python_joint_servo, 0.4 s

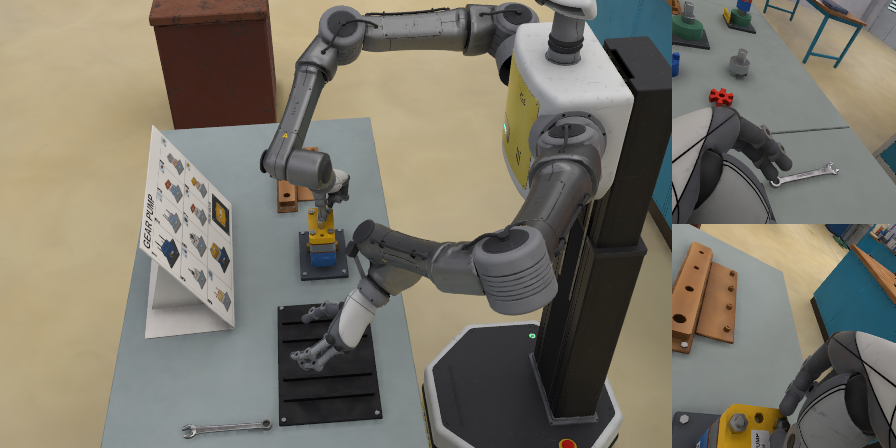R joints 95 21 -103 74 -72 100 4, 529 -33 109, 0 0 -100, -46 -89 0, 6, tips 17 35 122, 19 66 122, 7 48 70, -11 46 62. L joints 80 83 -99 127 -153 72 7, 597 383 157, 76 -27 -59, -18 -96 21, 68, tips 12 -9 134, 26 -93 135, 7 -93 135, -11 -44 71. Torso joints 765. Base. Camera 555 1336 1279, -2 -75 -66, -100 6 -3
right.servo_j([1.661, 0.365, -1.805, 1.299, -1.260, 1.743, 0.071])
right.gripper.move(0.006)
right.move_thumb(0.017, 0.035, 0.122)
right.move_index(0.019, 0.066, 0.122)
right.move_middle(0.007, 0.048, 0.070)
right.move_ring(-0.011, 0.046, 0.062)
left.servo_j([1.405, 1.443, -1.734, 2.210, -2.679, 1.255, 0.127])
left.gripper.move(0.068)
left.move_thumb(0.012, -0.009, 0.134)
left.move_index(0.026, -0.093, 0.135)
left.move_middle(0.007, -0.093, 0.135)
left.move_ring(-0.011, -0.044, 0.071)
torso.move(0.765)
base.move(0.000, 0.000, 0.000)

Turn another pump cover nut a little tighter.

right.servo_j([1.674, 0.372, -1.798, 1.308, -1.252, 1.753, 0.070])
right.gripper.move(0.011)
right.move_thumb(0.016, 0.030, 0.122)
right.move_index(0.018, 0.069, 0.123)
right.move_middle(0.007, 0.047, 0.079)
right.move_ring(-0.011, 0.044, 0.070)
left.move_thumb(0.011, -0.008, 0.134)
left.move_ring(-0.011, -0.043, 0.071)
